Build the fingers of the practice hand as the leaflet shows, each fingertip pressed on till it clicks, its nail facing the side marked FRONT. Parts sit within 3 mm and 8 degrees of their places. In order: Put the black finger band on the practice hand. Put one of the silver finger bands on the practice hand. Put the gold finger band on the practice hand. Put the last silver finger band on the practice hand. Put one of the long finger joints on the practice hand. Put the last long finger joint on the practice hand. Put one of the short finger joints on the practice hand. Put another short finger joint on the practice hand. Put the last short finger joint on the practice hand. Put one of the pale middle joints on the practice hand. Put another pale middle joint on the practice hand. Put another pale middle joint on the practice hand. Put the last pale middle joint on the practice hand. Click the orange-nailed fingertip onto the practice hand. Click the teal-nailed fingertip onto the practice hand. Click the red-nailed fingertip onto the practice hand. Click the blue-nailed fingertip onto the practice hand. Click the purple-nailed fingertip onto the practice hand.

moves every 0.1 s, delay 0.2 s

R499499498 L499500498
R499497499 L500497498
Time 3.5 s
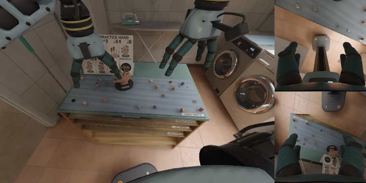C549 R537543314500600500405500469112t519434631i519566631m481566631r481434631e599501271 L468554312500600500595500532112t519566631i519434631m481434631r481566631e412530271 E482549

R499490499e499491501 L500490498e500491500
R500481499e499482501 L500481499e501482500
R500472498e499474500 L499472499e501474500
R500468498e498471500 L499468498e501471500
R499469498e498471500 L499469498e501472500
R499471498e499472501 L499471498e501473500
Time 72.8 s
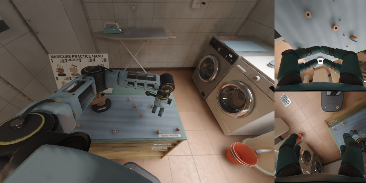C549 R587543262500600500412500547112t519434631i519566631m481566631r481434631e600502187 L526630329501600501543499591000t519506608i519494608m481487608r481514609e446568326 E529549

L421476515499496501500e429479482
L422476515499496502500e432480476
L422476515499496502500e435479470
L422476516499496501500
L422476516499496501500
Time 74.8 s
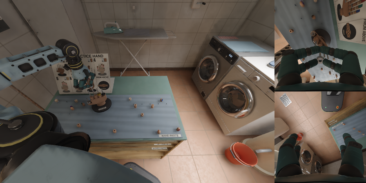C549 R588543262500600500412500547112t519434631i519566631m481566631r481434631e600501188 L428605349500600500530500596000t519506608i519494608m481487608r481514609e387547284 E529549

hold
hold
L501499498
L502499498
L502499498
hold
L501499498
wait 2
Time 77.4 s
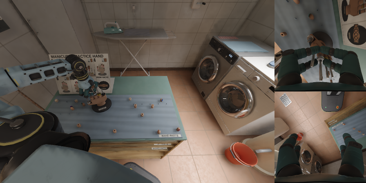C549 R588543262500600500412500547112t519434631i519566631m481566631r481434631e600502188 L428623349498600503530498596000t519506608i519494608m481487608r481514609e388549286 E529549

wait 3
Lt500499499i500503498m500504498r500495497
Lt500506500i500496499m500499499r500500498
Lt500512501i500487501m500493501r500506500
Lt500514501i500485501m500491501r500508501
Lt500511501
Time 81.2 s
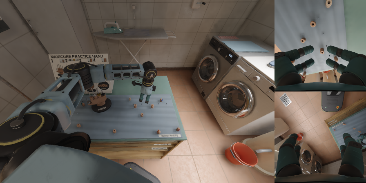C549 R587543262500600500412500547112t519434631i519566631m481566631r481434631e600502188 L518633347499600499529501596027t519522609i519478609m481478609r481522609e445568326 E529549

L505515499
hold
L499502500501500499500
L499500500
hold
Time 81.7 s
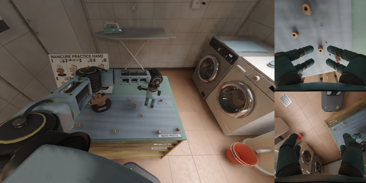C549 R587543262500600500412500547112t519434631i519566631m481566631r481434631e600502188 L522639346499600500529500596027t519522609i519478609m481478609r481522609e450571325 E529549

hold
hold
hold
L498499500
hold
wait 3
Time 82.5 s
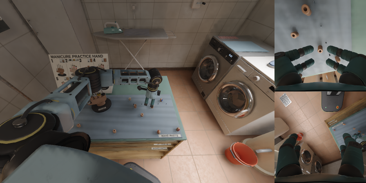C549 R587543262500600500412500547112t519434631i519566631m481566631r481434631e600502188 L522639347500600500529500596027t519522609i519478609m481478609r481522609e449571325 E529549

Lt500505507i500495507m500495507r500505507
Lt500518517i500481518m500481518r500519518
Lt500532520i500466521m500466521r500534521
Lt500535514i500465516m500466516r500534516
Li500472506m500472506r500528506
hold
Lt500505499
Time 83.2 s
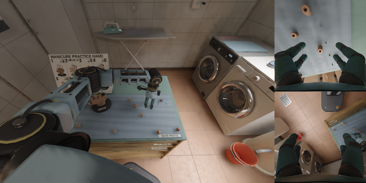C549 R587543262500600500412500547112t519434631i519566631m481566631r481434631e600502188 L522639347500600500529500596097t519558631i519445631m481445631r481555631e449571325 E529549

Lt500503500
L499501499t500496500i500506500m500507500r500494500
L499508499t500487500i500512500m500513500r500488500
L499515499t500488500i500512500m500512500r500488500
L499520499t500489500i500511500m500511500r500489500
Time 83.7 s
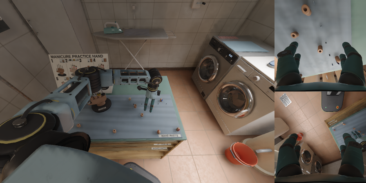C549 R587543262500600500412500547112t519434631i519566631m481566631r481434631e600502188 L522640347500600500529500596103t519559632i519440631m481440631r481560631e449572325 E529549

L499522500t500489500i500511500m500511500r500489500
L499520500t500489500i500511500m500512500r500489500
L499516500t500489500i500511500m500511500r500489500
L499511499t500489500i500511500m500511500r500489500
L499508499t500489500i500511500m500511500r500489500
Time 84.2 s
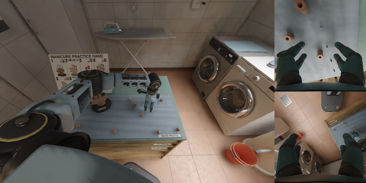C549 R587543262500600500412500547112t519434631i519566631m481566631r481434631e600502188 L521648347500600500529500596069t519542631i519456631m481457631r481544631e451575324 E529549

L499505499t500488500i500512500m500512500r500489500
Lt500489500i500512500m500512500r500488500
Lt500494500i500507500m500505500r500489500
Lt500497500i500506500m500506500r500494500
Lt500497499i500503499m500504499r500497499
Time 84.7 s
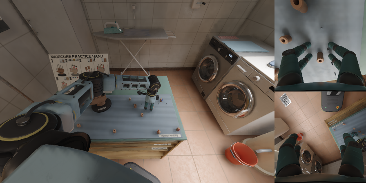C549 R587543262500600500412500547112t519434631i519566631m481566631r481434631e600502188 L521651347500600500529500596037t519525631i519472632m481472631r481528632e451576324 E529549

Lt500494498i500509498m500509498r500493498
Lt500499500i500498500m500507501r500494501
Lt500502500
Lt500503501m500505502r500495502
Lm500507500r500493500
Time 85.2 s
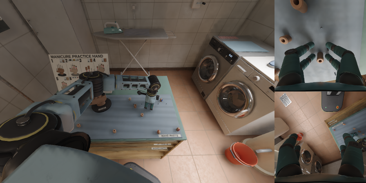C549 R587543262500600500412500547112t519434631i519566631m481566631r481434631e600502188 L521650347500600500529500596032t519523631i519475631m481480632r481520632e451576324 E529549

Lm500508500r500492500
Lm500509499r500491499
Lm500509499r500491499
Lm500510498r500490498
Lm500510497r500490497
hold
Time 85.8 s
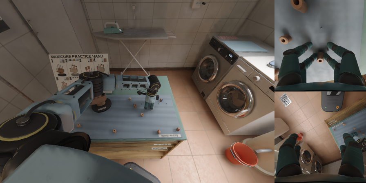C549 R587543262500600500412500547112t519434631i519566631m481566631r481434631e600502188 L522650347500600500529500596036t519524631i519472631m481485633r481515634e451576324 E529549

hold
L499494499
L498486499
L493474500
L485465500
L468459500
L452457501
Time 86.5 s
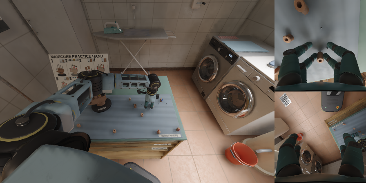C549 R587543262500600500412500547112t519434631i519566631m481566631r481434631e600502187 L520645347500600500529500596036t519524631i519472631m481485633r481515633e448573325 E529549

L439458501
L432461502
L429463502
L428464501
L429464501
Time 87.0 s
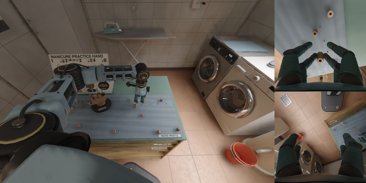C549 R587543262500600500412500547112t519434631i519566631m481566631r481434631e600502188 L500629347501600501529499596036t519524631i519472631m481486633r481515633e425564322 E529549

L429465501
L428465501
L428465501
L428464501
L428464501
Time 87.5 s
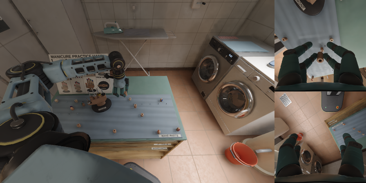C549 R588543262500600500412500547112t519434631i519566631m481566631r481434631e600502188 L471614348501600501529499596036t519524631i519472631m481486633r481515633e403555308 E529549

L428464501
L430466501
L435471501e480491465
L442479501e485495470
L457491500e489499477
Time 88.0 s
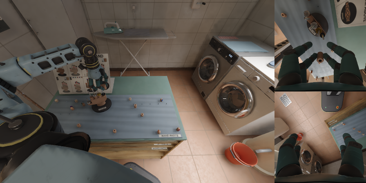C549 R588543262500600500412500547112t519434631i519566631m481566631r481434631e600502188 L443600349501600500529499596036t519524631i519472631m481486633r481515633e390549291 E529549

L471502500
L485505499
L493503500
hold
hold
